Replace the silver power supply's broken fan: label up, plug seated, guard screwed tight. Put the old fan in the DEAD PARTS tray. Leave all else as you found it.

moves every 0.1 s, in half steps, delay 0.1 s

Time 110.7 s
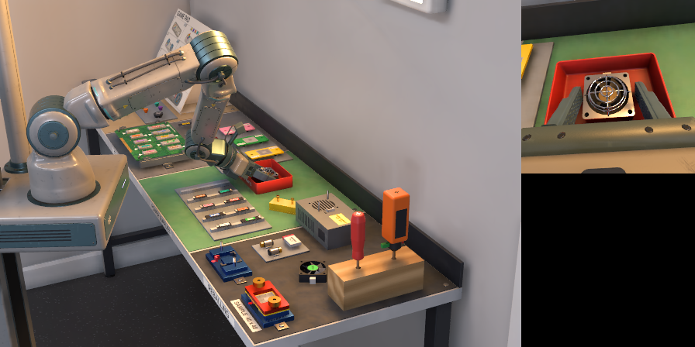C524 R498731765575557532540500408071e470626697

R491462496
R489448486500500500513
R492450475500502500500
R500464455498504502500
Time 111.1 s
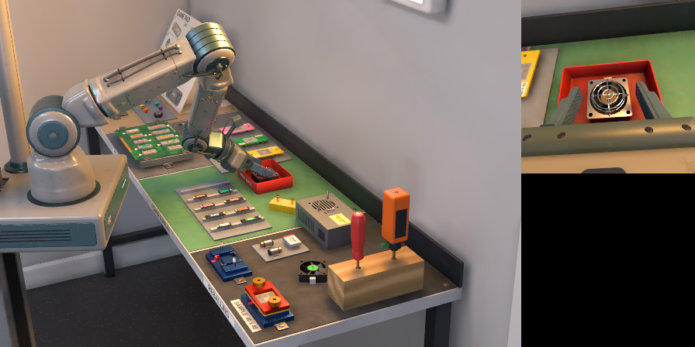C524 R496724764575557532540500408084e468619695

R508484428499508504500
R514496409499510504500
R517500397497510505500
R518502393497512505500
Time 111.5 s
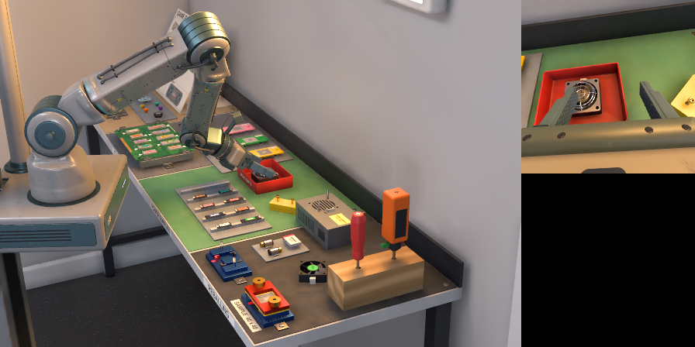C524 R497720749575560528535500406084e466612685

R517502394499512504500
R517500394499512506500
R517500394497512507500
R518500391497512505500e479476435
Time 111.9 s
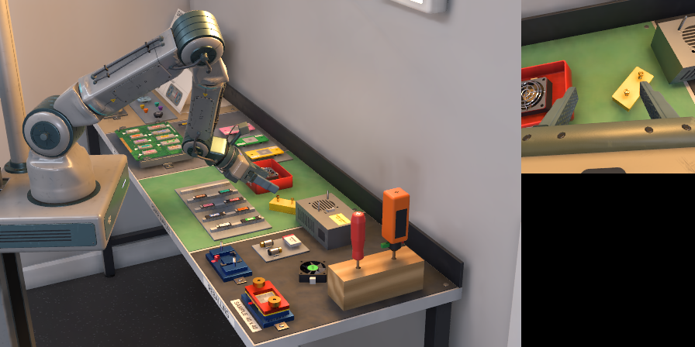C524 R501720726575563521527500404084e465607669

R518502393499512504500e477480437
R517502394499512506500
R517500394499510506500
R517500394499510506500
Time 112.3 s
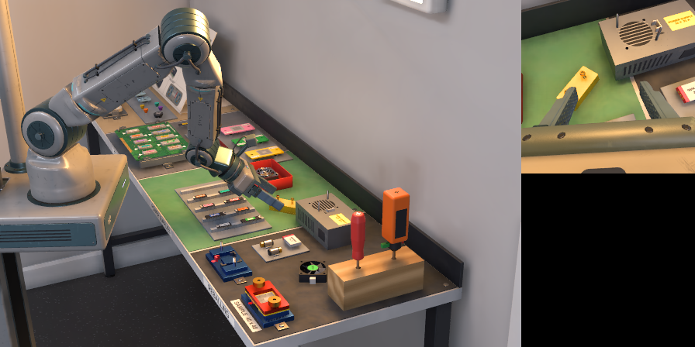C524 R505720703574566514518500402084e459603655

R517500394499512506500
R517500394497512505500
R517500394497512505500
R517500394499512506500e465488457
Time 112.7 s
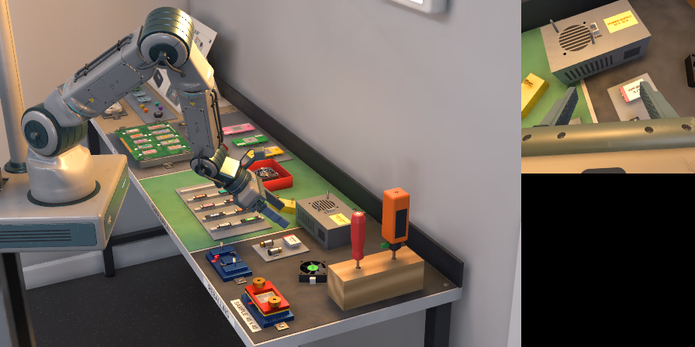C524 R509720677571570506509499400084e450599638

R517500394501512506500e466488459
R515500396499512506500
R515500396499512506500
R515500406499510504500
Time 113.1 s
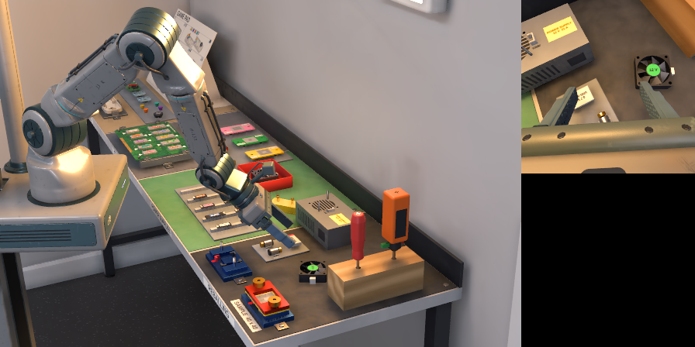C524 R512720656569573501501500400084e445597631

R512500426501508504500
R506500454
R502500481
hold
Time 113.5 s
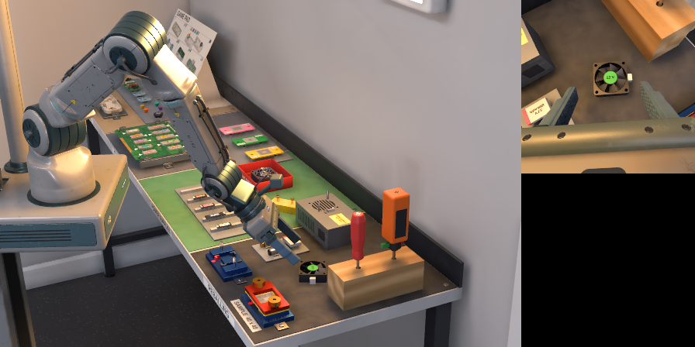C524 R514720640566575497495500400084e440597625

hold
R500500500
R500504500
R506518501500502500500
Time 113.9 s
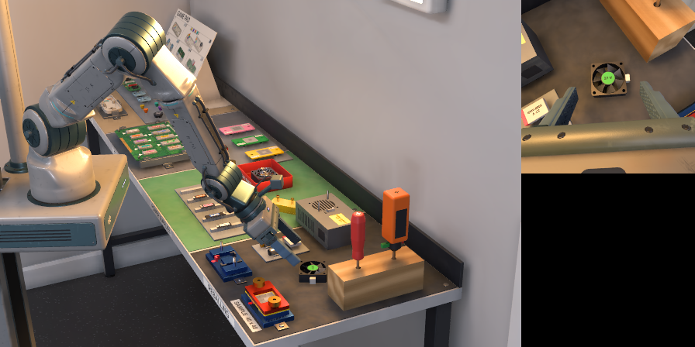C524 R514720640566575497495500400084e440598624

R513534501
R514544499
R512544499
R510534500
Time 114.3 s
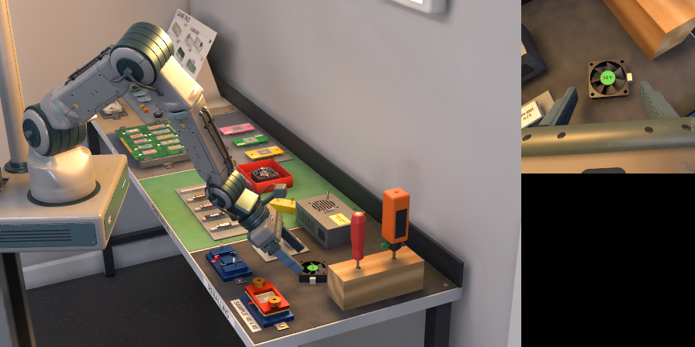C524 R517728640566575497495500400084e445606622

R508524500
R504512501
R500504500
Re504496507
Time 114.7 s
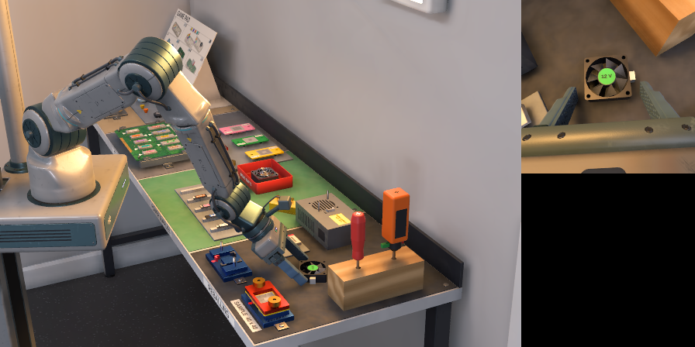C524 R518732640566575497494500400084e447609621

R500500500500500500471
hold
hold
hold
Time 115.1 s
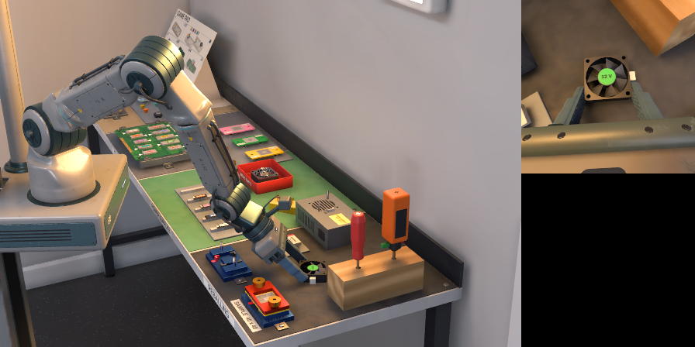C524 R518733640566575497495500400059e447609622

hold
R500500500500500500493
R500500500500500500504
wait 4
R500472500
R500442502
R502424516500496500500
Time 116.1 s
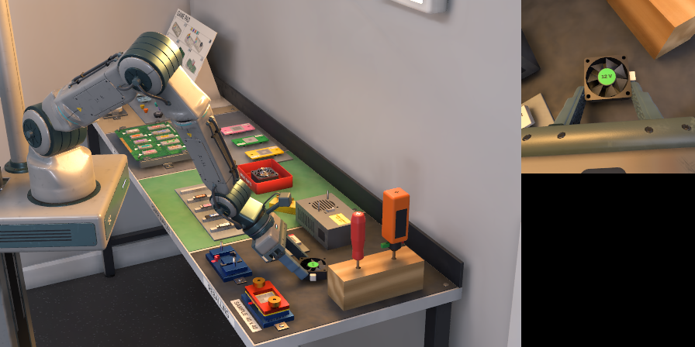C524 R518729640566575497494500400059e446607623

R504420534500492500500
R511424557500486500500
R514432579500480500500
R518448596500476500500
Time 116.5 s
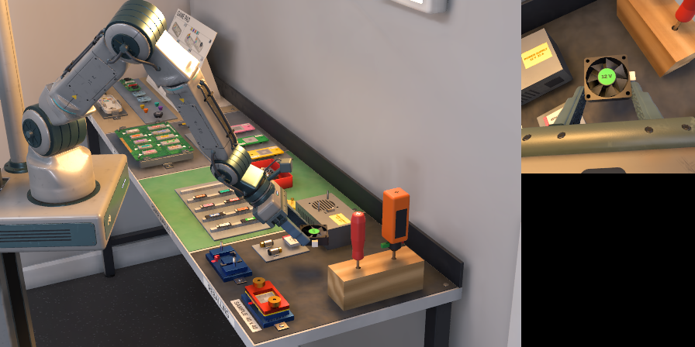C524 R520712649567575502502500400059e440593630

R518466607500474500500
R522482612500474500500
R522494612500472500500e527504545
R517506611500472500500e534514541
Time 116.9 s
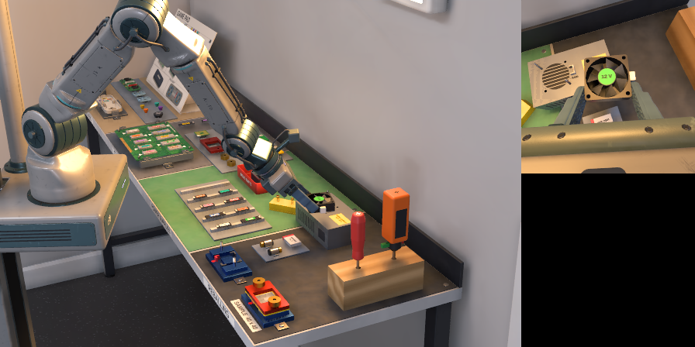C524 R524705672565575514522500402059e441588641

R516514607500474500500e539522534
R514518587500478500500e537524526
R510518563502484500500e529522520
R506512534502492500500e516514509
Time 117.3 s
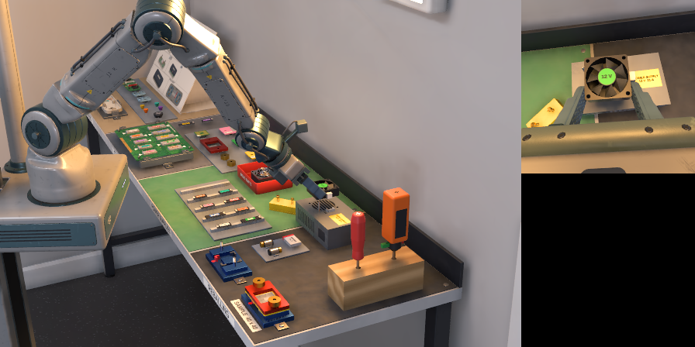C524 R528709695561575527540500408059e450593650

Re504506501
R500498500
hold
R500500500
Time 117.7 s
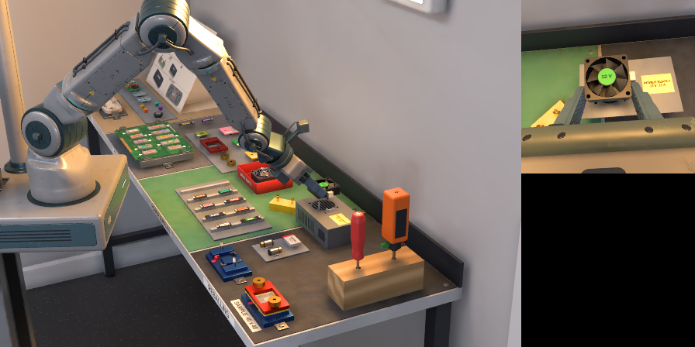C524 R528709696560575528541500409059e451594650

R500508498
R500516498
R500518498
R500518500
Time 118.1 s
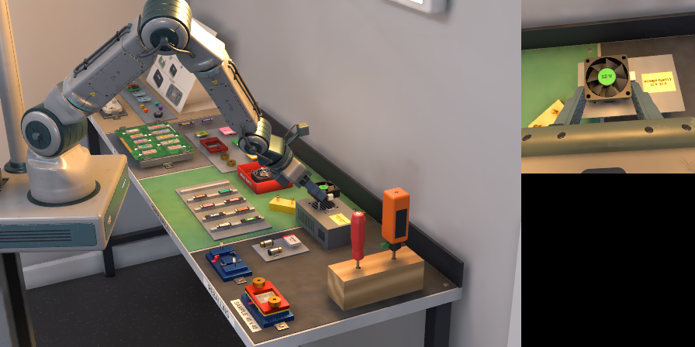C524 R528712696560575528541500409059e452595650

R498522500
R500528500
R500526500
R500520500
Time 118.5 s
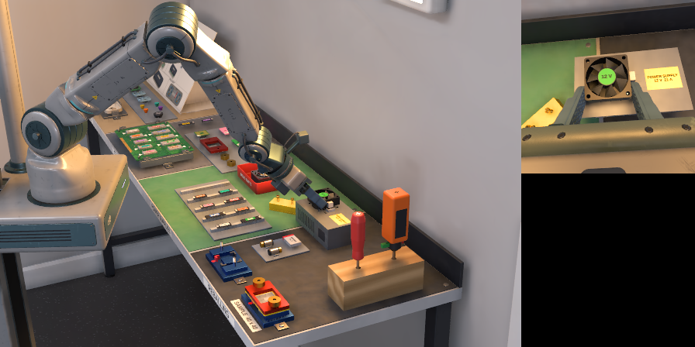C524 R528718696560575528541500409059e455600649

R500510500
hold
hold
R500504500500500500514
hold
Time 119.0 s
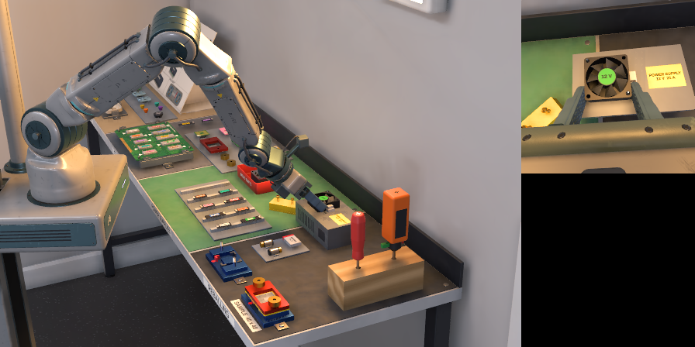C524 R528719696561575528541500409059e456601648

hold
hold
hold
hold
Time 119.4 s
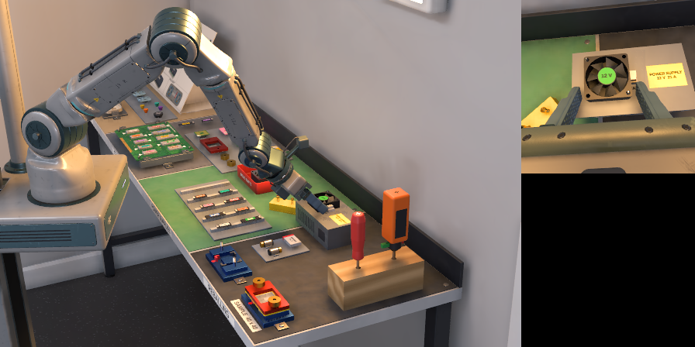C524 R528719696561575528541500409073e456601648

R498486498
R493462495
R484450504500500498493
R479456517
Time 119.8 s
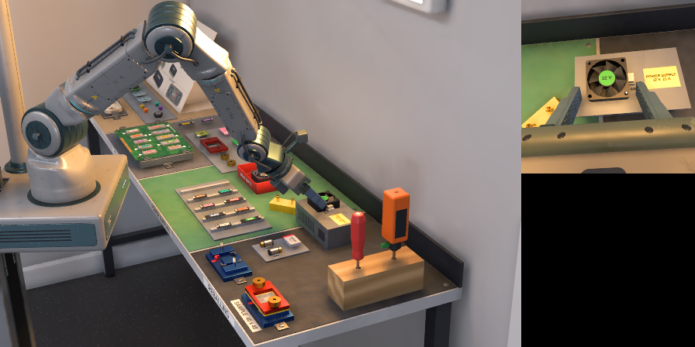C524 R526713696561574527541500409066e452596649

R474476541502500498500
R468496565503500495500
R461508581503500493500
R457512588504500491500e521508557
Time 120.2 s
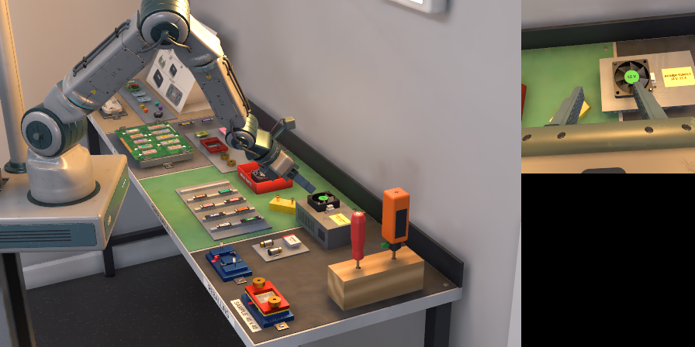C524 R520710706563572528541500409066e451593654

R456512592504500491500e523510563
R456510592505500493500
R456512592503500493500
R456512592502502491500
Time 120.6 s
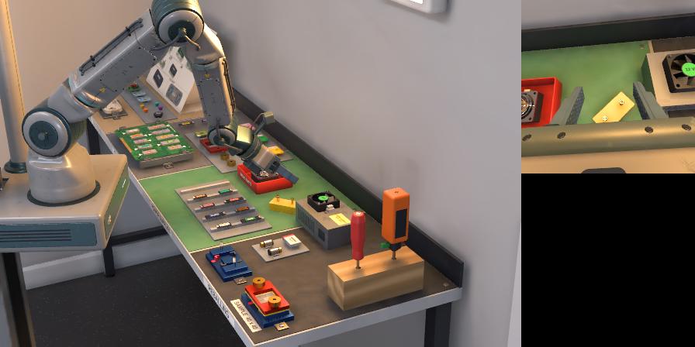C524 R511712726567567530541500409066e456595666

R456512592504502491500
R456512592505500493500
R455510590505500493500
R457510590504500491500e507530583
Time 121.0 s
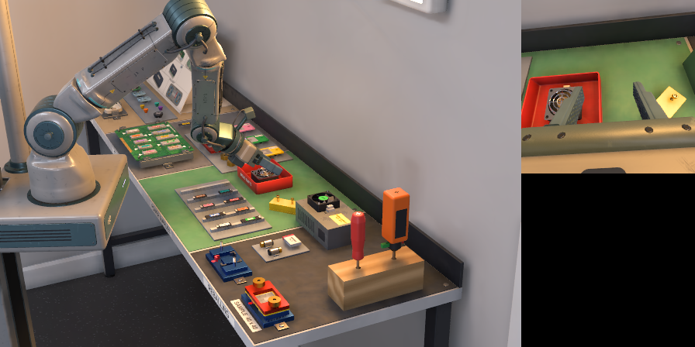C524 R501715746572563531540500408066e460601682

R461510581503500493500e503528575
R468508565503500495500e501524557
R480504539501500496500e500518535
R491502516e499508515
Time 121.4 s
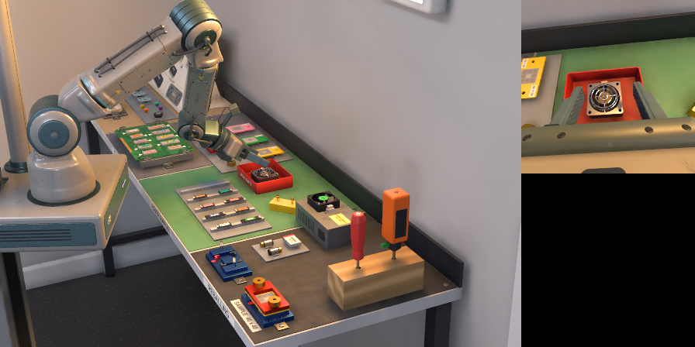C524 R493717762575558532540499408066e461608699

Re500500502
hold
hold
R511520504
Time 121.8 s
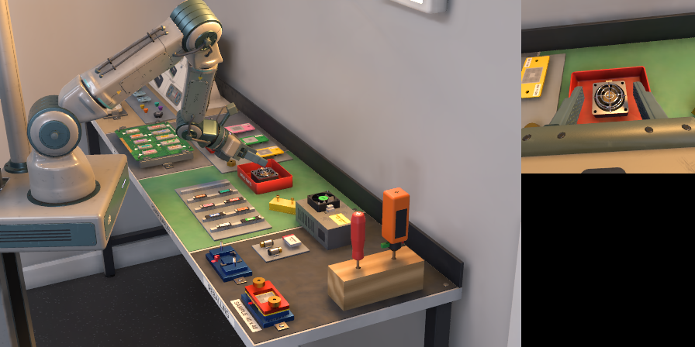C524 R493717763575558532540499408066e461608699

R518540508
R518544508
R516534507
R509518502
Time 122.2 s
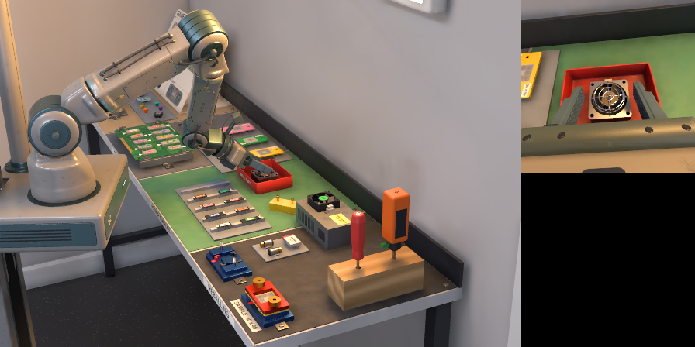C524 R497725764575558532540499408066e465616701

hold
hold
R500500500502502500475
R500500500
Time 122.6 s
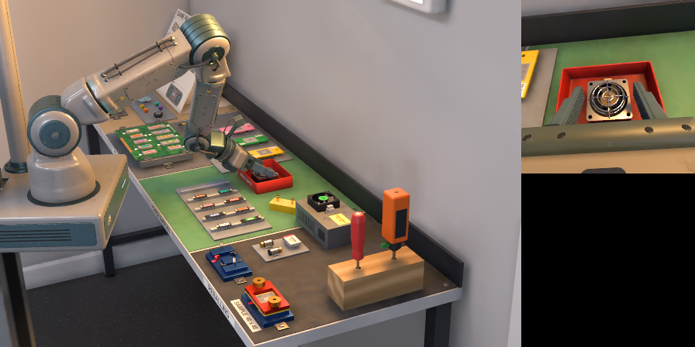C524 R497726764575558532540499408066e465617701

R500500500500500500500
hold
hold
R500500500500500500494
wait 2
R500474500
R501448496500502500500
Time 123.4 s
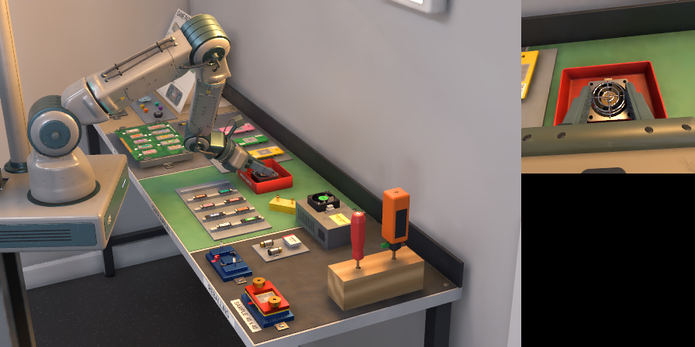C524 R497726765575558532539499408045e465617701

R510436479500512500500
R521442464500524500500
R530452452500532500500
R533460445500534500500
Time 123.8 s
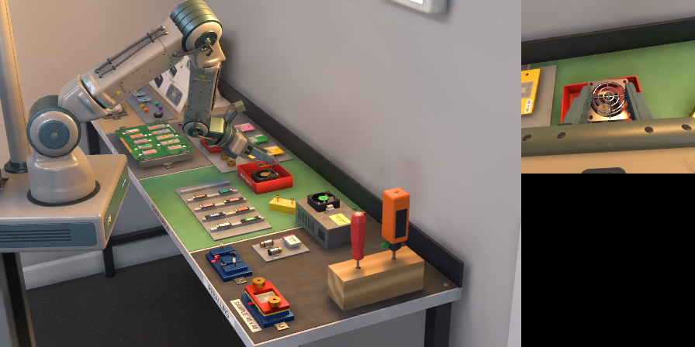C524 R499714761578558525531499405045e461607698

R532468443500536500500
R532474441500538500500
R532480441500538500500
R532484441500536500500
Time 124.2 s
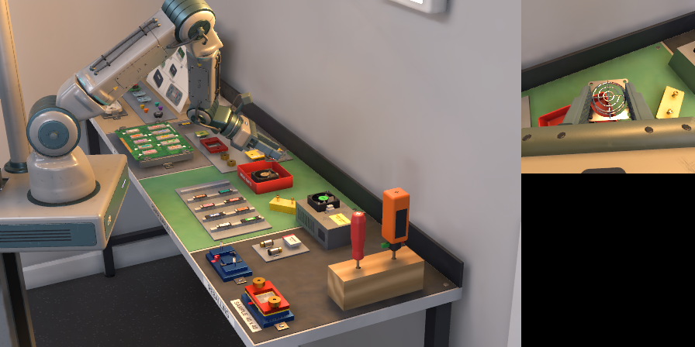C524 R506707748581558503505500400045e458601695

R532490443500536500500
R530494444500536500500
R528498444500536500500
R528498442498536500500
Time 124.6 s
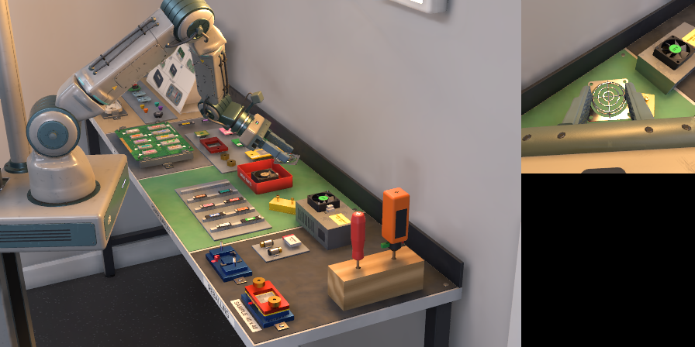C524 R513705736579558481477500403045e458601694

R528498442498536500500
R528498444500536498500
R526502445500536500500
R526502445500536500500
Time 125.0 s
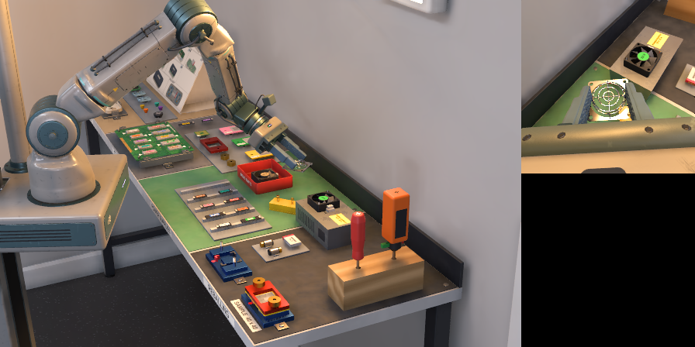C524 R520705722570558458449499414045e461604693

R526504443500536500500
R526508445500536500500
R527508447500536498500
R525510447500536500500
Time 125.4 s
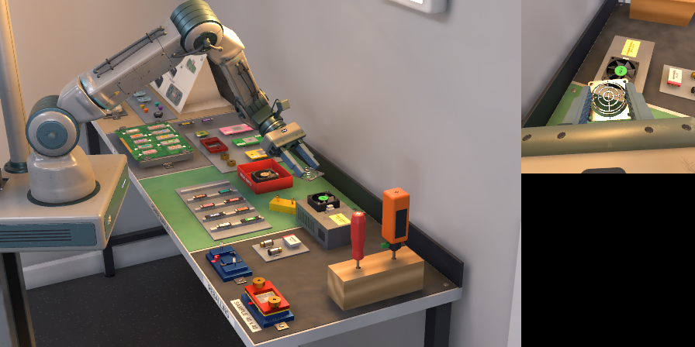C524 R525706711557558442429499429045e463608691

R524512445500536500500
R523514448500534500500
R519512459500528500500
R514508470500520500500
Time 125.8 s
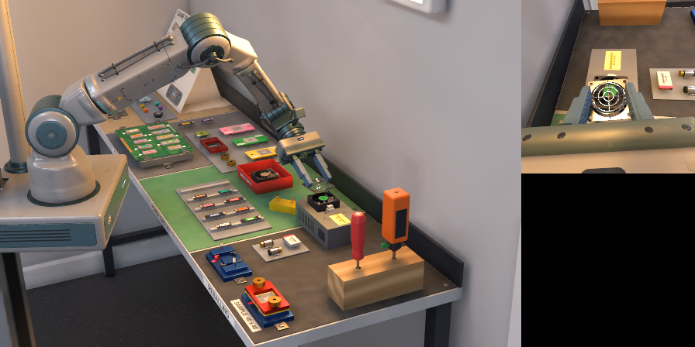C524 R530708700539558429413499451045e467615690

R507504484500510498500
hold
R500500500500500500500
hold
